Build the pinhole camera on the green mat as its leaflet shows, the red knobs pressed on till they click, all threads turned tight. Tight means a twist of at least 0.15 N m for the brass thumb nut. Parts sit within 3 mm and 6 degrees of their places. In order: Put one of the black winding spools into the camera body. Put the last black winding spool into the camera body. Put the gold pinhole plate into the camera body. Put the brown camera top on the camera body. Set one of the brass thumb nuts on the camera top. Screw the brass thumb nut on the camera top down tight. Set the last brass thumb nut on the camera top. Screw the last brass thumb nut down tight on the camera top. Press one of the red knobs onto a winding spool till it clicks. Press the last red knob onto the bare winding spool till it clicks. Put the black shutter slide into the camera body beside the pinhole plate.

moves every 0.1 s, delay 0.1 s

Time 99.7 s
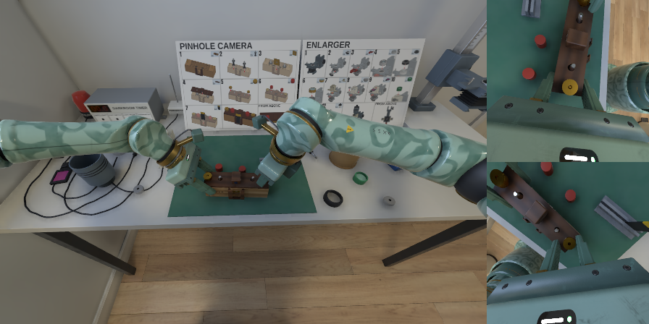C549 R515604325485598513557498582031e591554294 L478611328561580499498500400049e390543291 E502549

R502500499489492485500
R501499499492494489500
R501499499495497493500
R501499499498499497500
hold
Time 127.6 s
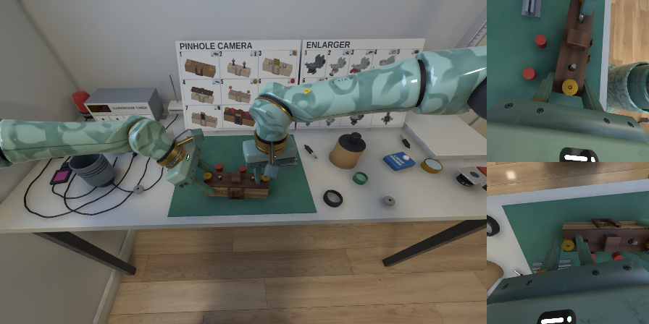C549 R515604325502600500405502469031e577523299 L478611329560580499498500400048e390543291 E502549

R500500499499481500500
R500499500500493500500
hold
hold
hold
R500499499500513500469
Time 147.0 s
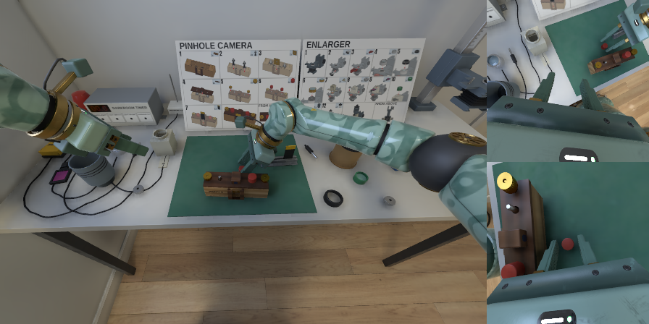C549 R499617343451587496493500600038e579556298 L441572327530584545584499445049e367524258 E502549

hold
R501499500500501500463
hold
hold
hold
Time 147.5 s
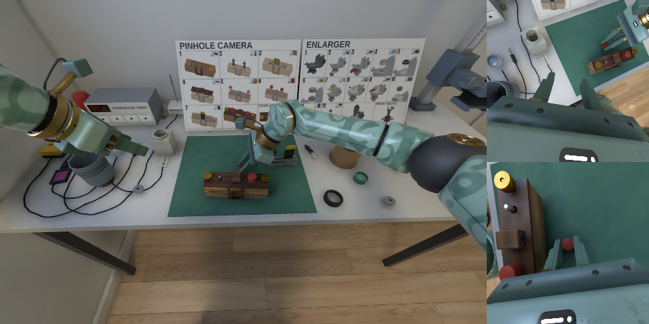C549 R499617344451587497494500600022e579556298 L441572327530584545584499445049e367524258 E502549

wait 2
R500494499
R500488499
R500480499
R500474499
R500471499
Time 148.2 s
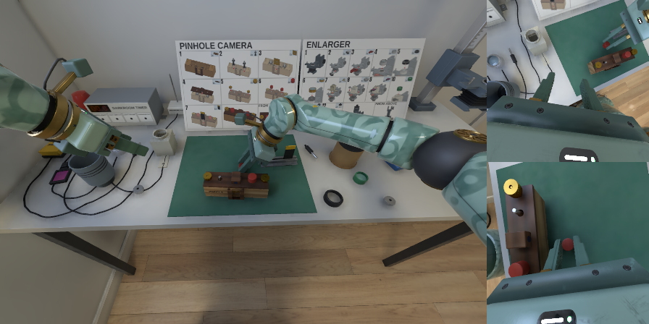C549 R499610343451587497494500600022e581552298 L441572327530584545584499445049e367524258 E502549

R500471499
R500471499
R498472497
R492475491500504500500
R486481484500510500500
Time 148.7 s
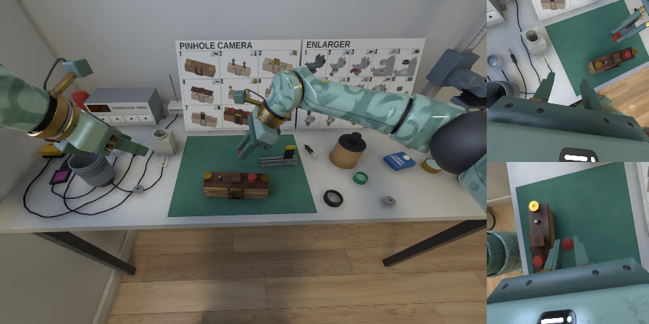C549 R498595343451587497495500600022e582544299 L441572327530584545584499445049e367524258 E502549

R478489475500516500500
R473496468500520501500
R474502469500519501500
R480506476500516501500
R488509486499509500500
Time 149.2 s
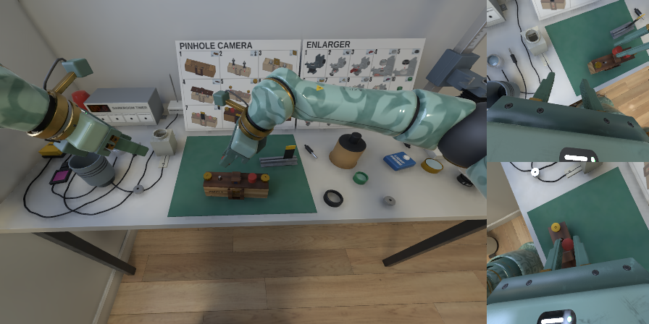C549 R486592329452587513525499597022e581543300 L441572327530584545584499445049e367524258 E502549

R495510494
R499506498500501500500
R500502499
hold
hold
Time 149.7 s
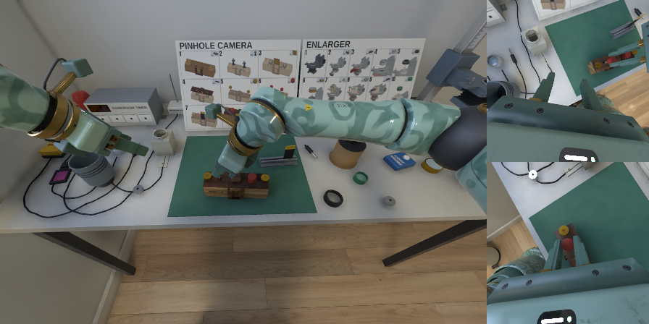C549 R484596327453587516531499595022e580545300 L441572327530584545584500445049e367524258 E502549

hold
R500501500
R500503500
R500504500
R500505500
R500505500
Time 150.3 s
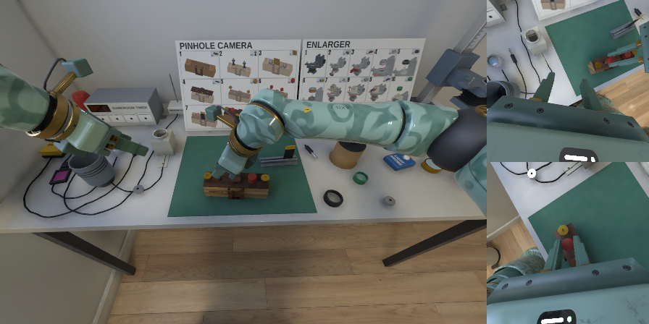C549 R484597327453587516531500595022e580546300 L441572327530584545584499445049e367524258 E502549

R500505500
R500505500
R500505499
R500505499
R500506499
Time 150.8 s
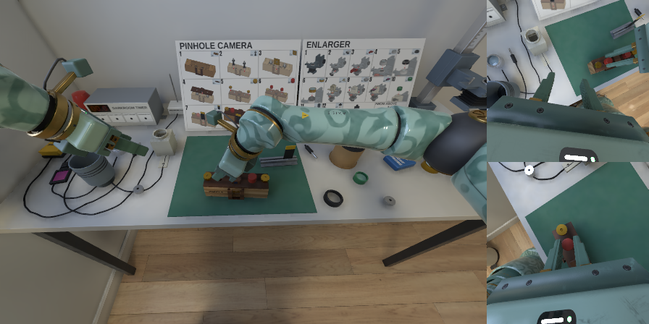C549 R484600327453587516530499595022e579548300 L441572327530584545584499445049e367524258 E502549

R500506500
R500505500
R500503500
R500499499
hold
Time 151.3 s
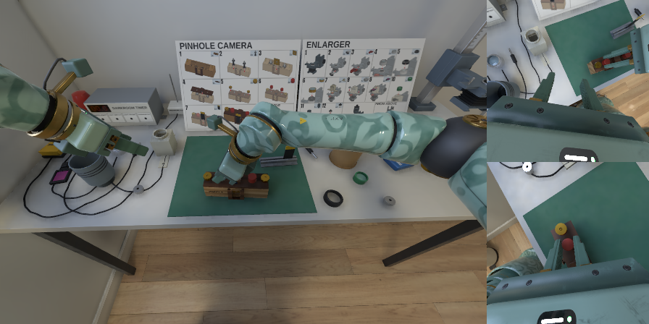C549 R483603327452587516530499595022e579549300 L441572327530584545584500445049e367524258 E502549

hold
hold
hold
hold
R500502500
R500504500
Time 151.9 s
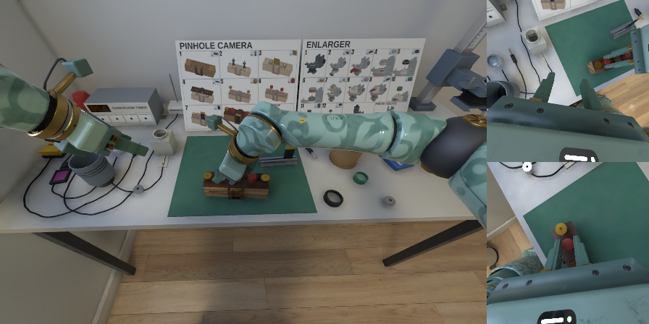C549 R483603327453587516530499595022e579549299 L441572327530584545584499445049e367524258 E502549

R499505500
R499507500
R499509500
R499511500
hold
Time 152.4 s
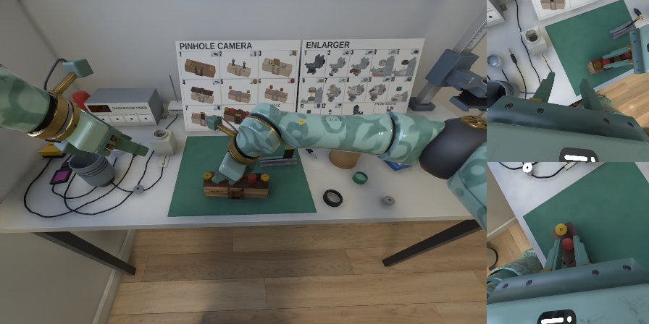C549 R483603328452586516530499595022e579549300 L440572327530584545584500445049e367524259 E502549

hold
R499508500
R500505500
R501503500
R501500499
hold
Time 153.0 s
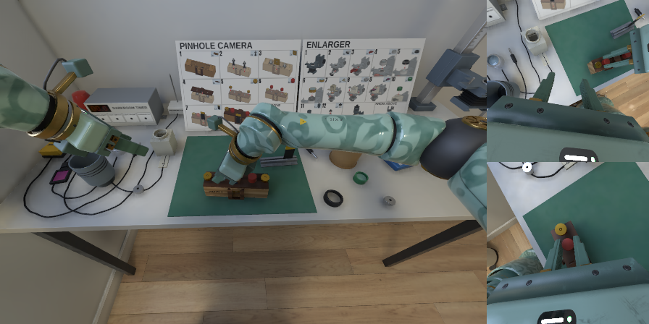C549 R483603327452586516530499595022e579549299 L441572326530584545584499445049e367524258 E502549

hold
R500500499500500500510
hold
hold
hold
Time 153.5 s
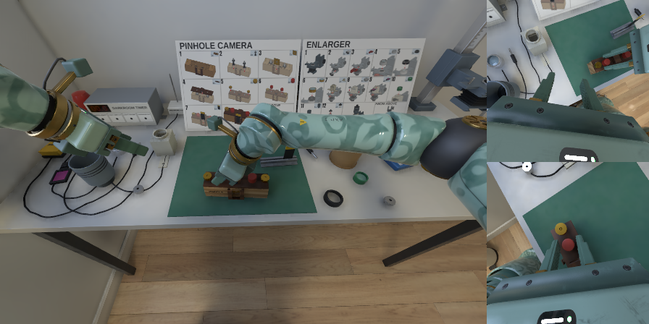C549 R483603327452586516530499595032e579549299 L441572327530584545584499445049e367524258 E502549

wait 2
R502494499
R504487499
R508480500500501500500
R514476502500503500506
R526480510499514500500
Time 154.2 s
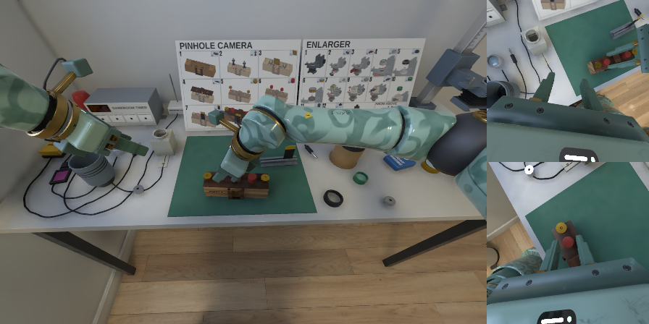C549 R486597327453586516532499595032e583545299 L441572327530584545584499445049e367524258 E502549

R537489518499525500506
R545496523500530500500
R548499525500531499506
R549500526500532499500
R549500525500532499500
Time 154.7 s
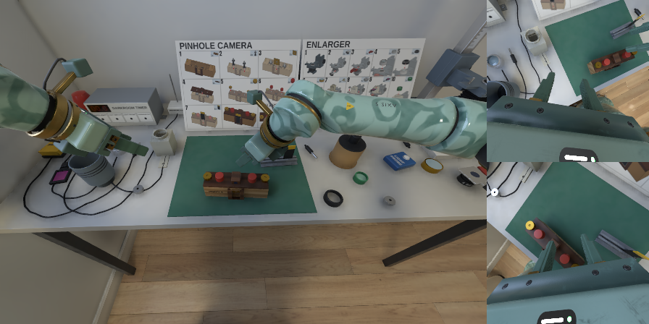C549 R508592338466587536572500569050e596542294 L441572327530584545584499445049e367524258 E502549

R550500525500532500500
R550500525500532500500
R545502522500530499500
R536505518500525499500
R522508513500515499500
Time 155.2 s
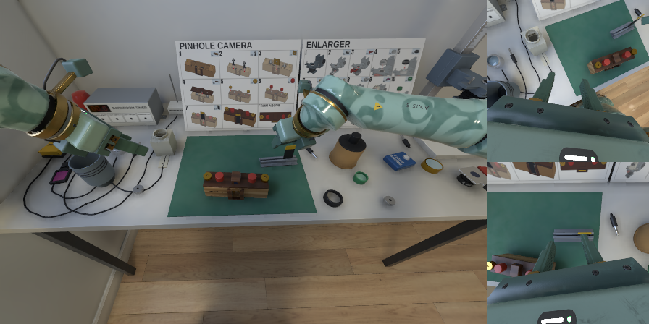C549 R533593350491587549598500519050e602541290 L441572327530584545584499445049e367524258 E502549

R509510507
R502507503
R500502500
hold
hold
hold
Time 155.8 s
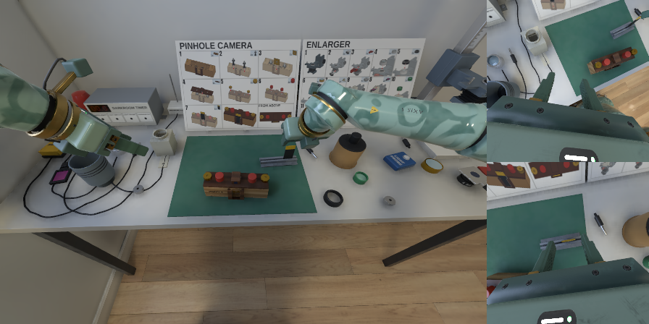C549 R537596353495587549599499511050e602543290 L441572327530584545584500445049e367524258 E502549

R499503501
R499506502500500500496
R499510503
R500512504
R500512503
R500509502
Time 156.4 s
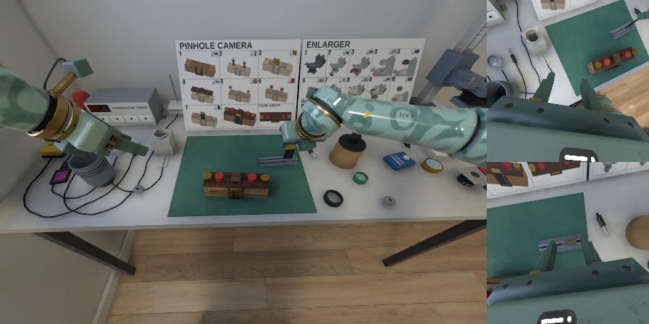C549 R537601355496587549599499511046e601546290 L441572327530584545584499445049e367524258 E502549

hold
R500501500
R500500499501500500460
R500500499500500500460
R500499500500500500460
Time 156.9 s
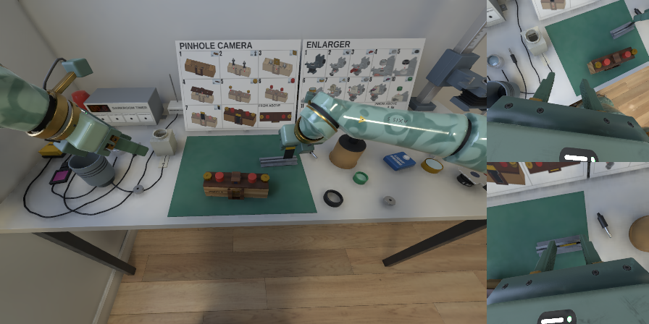C549 R537603355496587550599499511030e601547290 L441572327530584545584499445049e367524258 E502549

R500499500
hold
hold
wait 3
R500493499
R500487499
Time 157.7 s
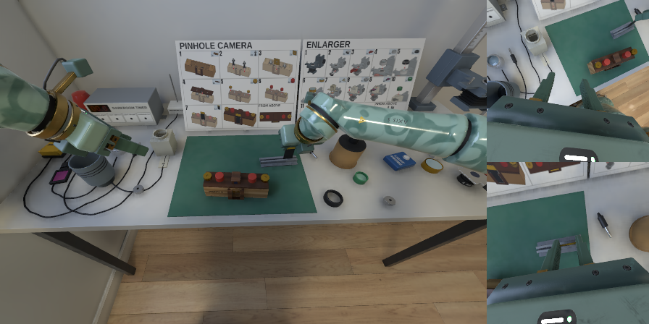C549 R537603355496587550599499511029e601546290 L441572327530584545584499445049e367524258 E502549

R500479500
R500473500
R500470499
R499469498
R493472493500501500500e497481502
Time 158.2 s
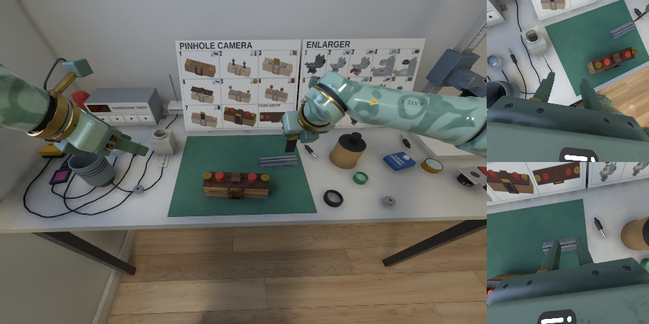C549 R537590355495587550599499511029e601539291 L441572327530584545584499445049e367524258 E502549

R486477486500502500500e493482504
R475486477500503500500
R465495469500504500500
R461499465500505500500
R460500463500505500500
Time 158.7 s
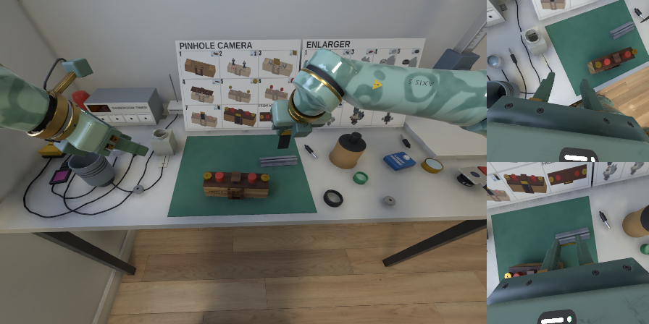C549 R524582344498586550600499506029e593532295 L441572326530584545584500445049e367524258 E502549

R459500463500504500500
R459500463500504500500e459485512
R461500464499504500500e457482509
R464501466499504500500e458484506
R472505474500503501500e465489503
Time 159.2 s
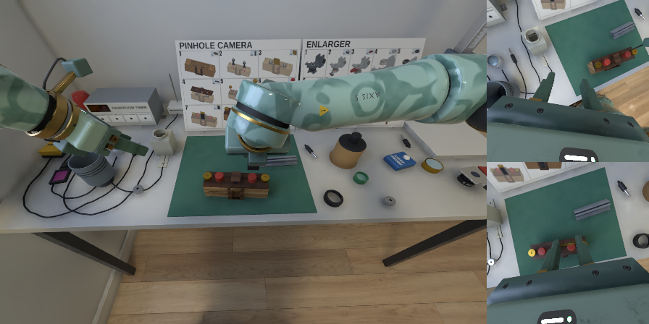C549 R503582325502586551600499497029e571525301 L441572327530584545584500445049e367524258 E502549

R481511482500502501500e475497502
R490513491e485501501
R496512496e493503501
R499507498500500500500
hold
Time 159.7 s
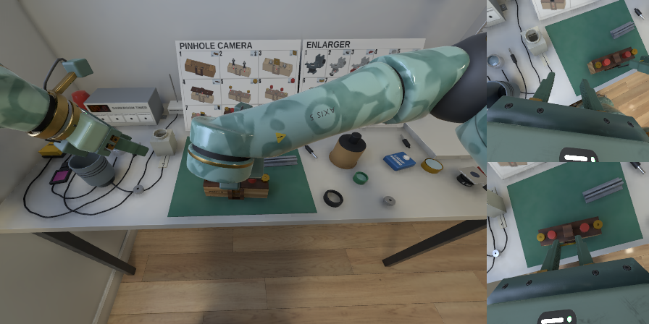C549 R495588319503586551600500495029e563525302 L441572326530584545584499445049e367524258 E502549

hold
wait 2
R501500500
R500501502
R500503503500499500500
R500504504
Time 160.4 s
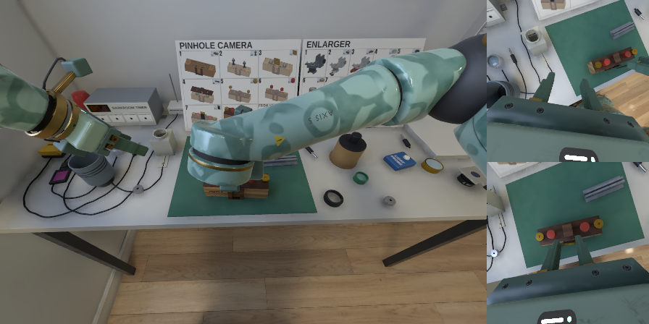C549 R495588319503586551600500495029e564525302 L441572326530584545584499445049e367524258 E502549

R501504504
R501504502
R500504500
R500504500
R500503500
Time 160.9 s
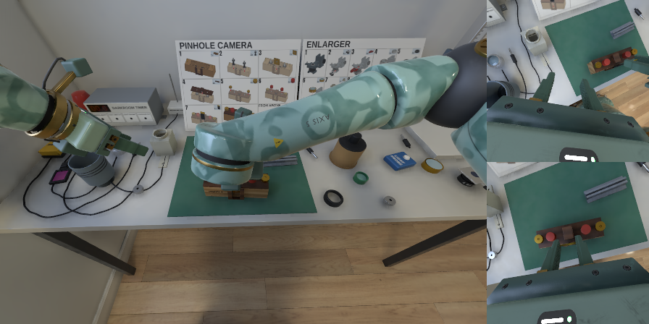C549 R495591321503586551600500495029e564527302 L441572326530584545584499445049e367524258 E502549

R500502500
R500501500
R500502500
R500503500
R500504500
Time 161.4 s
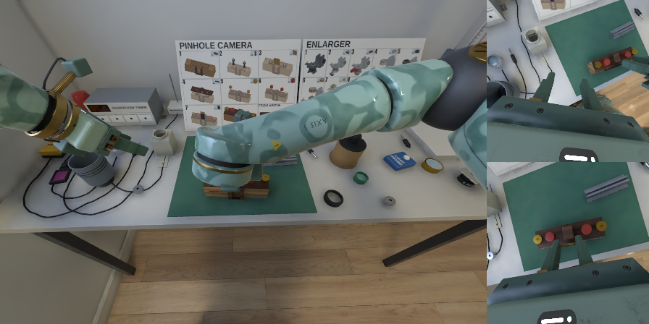C549 R495592321503586551600500495029e564528302 L441572326530584545584499445049e367524258 E502549

R500504500
R500505499e498499500
R500505499e499499500
R500505500e499500500
R500505500e498500500
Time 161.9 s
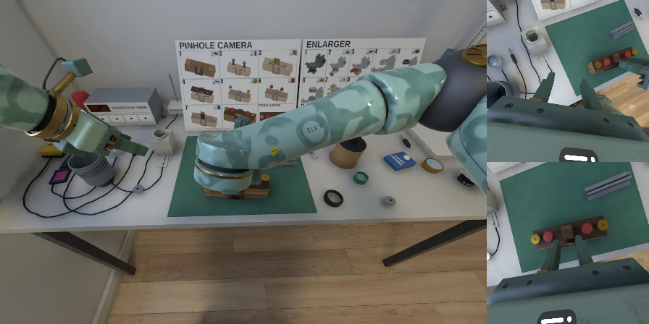C549 R495595321503586551600500495029e563528302 L441572326530584545584499445049e367524258 E502549

R500505499e498499500
R500505499e498500500
R501505499
R501506500
R500506500
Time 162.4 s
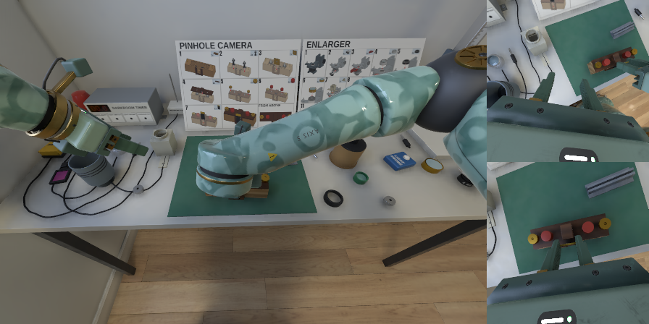C549 R495598321503586551600500496029e562529302 L441572326530584545584499445049e367524258 E502549

R500505500
R500505499
R500505499
R500505500e498500500
R500505500e498498500
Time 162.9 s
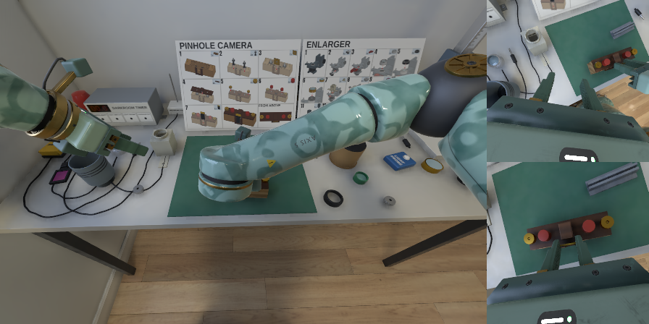C549 R495601321503586551600500495029e562531302 L441572326530584545584499445049e367524258 E502549

R500505499
hold
R500500500
hold
hold
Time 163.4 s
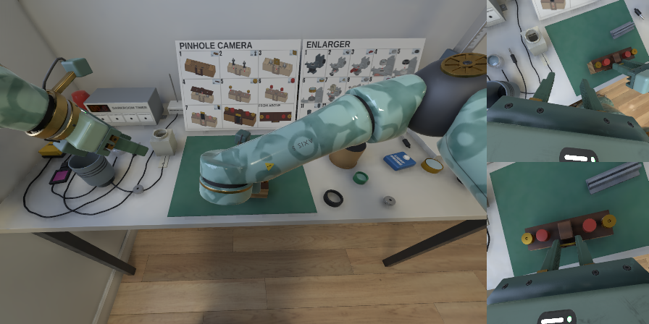C549 R495603321503586551600500496029e561530302 L441572326530584545584499445049e367524258 E502549

hold
hold
hold
R500500499500500500510
hold
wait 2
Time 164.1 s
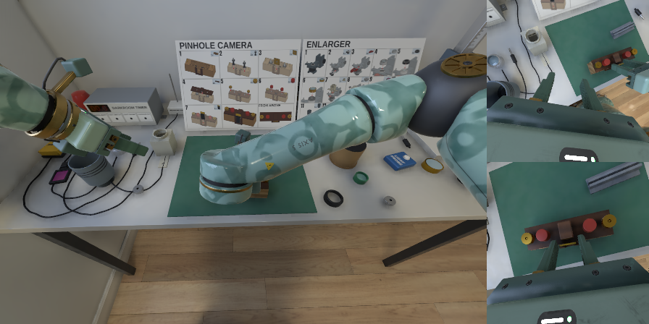C549 R495603321503586551600500496039e561530302 L441572326530584545584499445049e367524258 E502549

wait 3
R501493498
R501486496
R503477495
R507469495500499500500
R519467497500492500500
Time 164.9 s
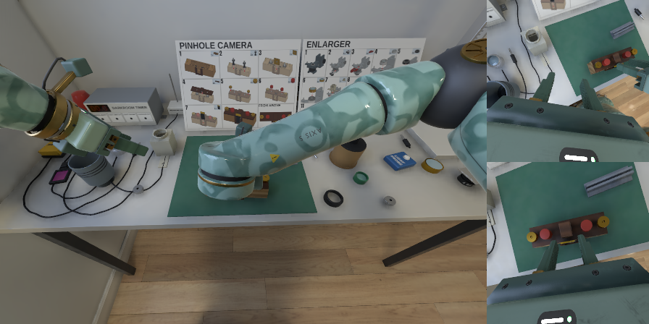C549 R497594319502586551600500496039e564524301 L441572326530584545584499445049e367524258 E502549

R530468501501484500500
R540471504501481500500
R545473505501480500505
R548478504501480500500
R550481503501480500511
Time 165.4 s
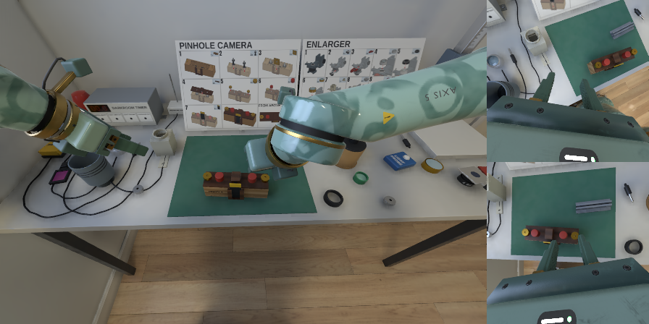C549 R518579321485585550596500530039e597518290 L441572326530584545584499445049e367524258 E502549

R551485502501480500500
R551488501501481500500e557509449
R547490500501483500500e545509451
R540491500501485500500e534509457
R528494500501489500500
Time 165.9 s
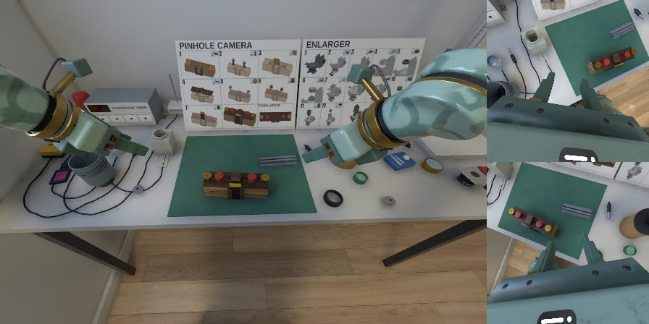C549 R543572321469585543580499559050e625523265 L440572326530584545584499445049e367524258 E502549

R517496500501494500500
R508498500500497500500
hold
hold
hold
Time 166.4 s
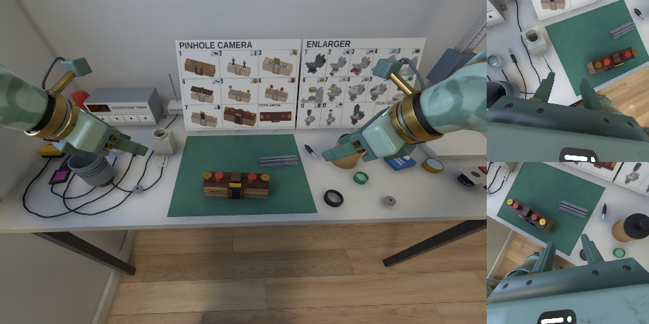C549 R548571321466584541576500564050e628524260 L441571326530584545584499445049e367524258 E502549

hold
hold
hold
hold
hold
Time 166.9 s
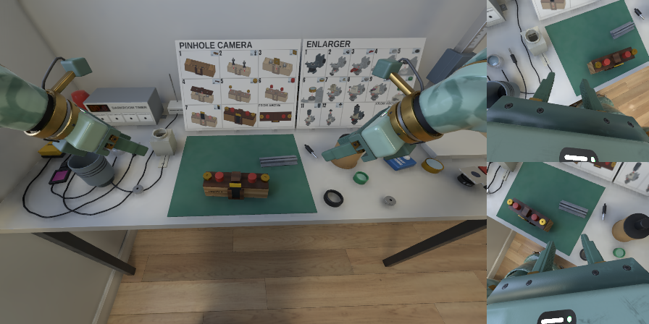C549 R548571321466584542577499564050e628524260 L441571326530584545584499445049e367524258 E502549

hold
hold
hold
hold
hold
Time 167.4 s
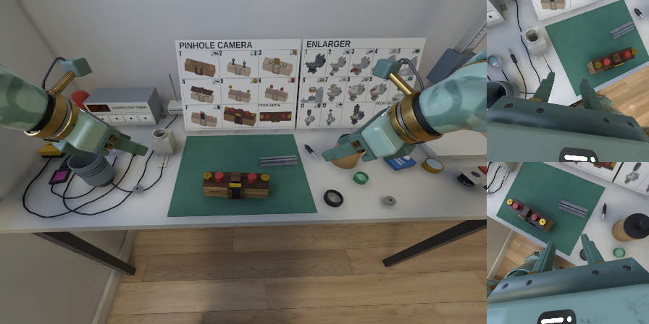C549 R548571321466584542577499564050e628524260 L441571326530584545584499445049e367524258 E502549

done
